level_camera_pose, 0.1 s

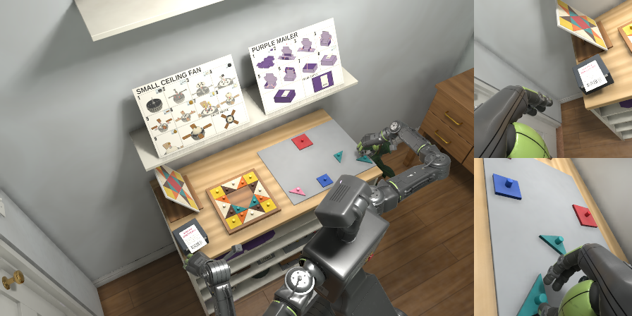R 569 1525 1193, 0 100 -1, -97 0 24, 23, tips 15 28 124, 24 66 126, 6 65 125, -10 40 66, -21 39 59. L -177 1275 507, 1 100 0, 72 -1 -70, 96, tips 15 12 123, 21 -106 124, 4 -106 125, -13 -107 122, -28 -104 102. Base. Camera 2400, -4 79 62, 100 5 0
R642881548500600499403500524023t500500500i500500500m500500500r500500500l500500500 L456819377501600500572499430096t500500500i500500500m500500500r500500500l500500500 B500500500

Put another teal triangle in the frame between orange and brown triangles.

R643882549500600499403500524023m500501500r500501500
